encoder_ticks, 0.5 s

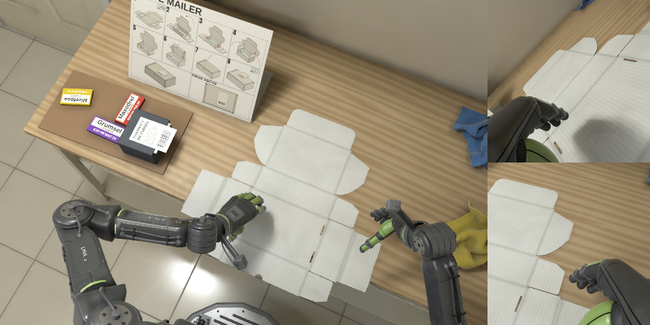R joints 44 44 -29 104 67 -95 57, 476 -201 943, -33 46 -83, 90 -11 -42, 96, tips 15 -12 123, 21 105 124, 4 106 126, -13 107 122, -28 104 102. L joints 50 49 -74 132 24 -70 61, 402 98 862, 10 -6 -99, -92 38 -12, 96, tips 15 12 123, 21 -106 124, 4 -106 126, -13 -107 122, -28 -104 102. Torso joints 409. Base. Camera 117 -10 2058, 34 14 -93, 37 -93 0
2552,2545,1714,3235,2805,970,2694,96,15,-12,123,21,105,124,4,106,126,-13,107,122,-28,104,102,2612,2605,1206,3552,2319,1247,2738,96,15,12,123,21,-106,124,4,-106,126,-13,-107,122,-28,-104,102,409,0,0,2048

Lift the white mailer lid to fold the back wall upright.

2544,2526,1805,3113,2947,974,2738,96,15,-12,123,21,106,124,4,106,126,-13,107,122,-28,104,102,2573,2535,1144,3578,2161,1296,2723,96,15,12,123,21,-106,124,4,-106,126,-13,-107,122,-28,-104,102,409,0,0,2048
